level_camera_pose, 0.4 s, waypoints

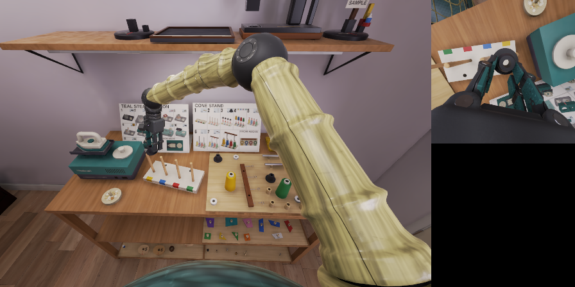R -296 536 597, -15 97 -18, -77 0 64, 33. Base. Camera 742, 0 66 75, 100 0 0
R426634399485597482423500564033 B500500500

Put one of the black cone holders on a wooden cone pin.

R419636399485597482423500564021
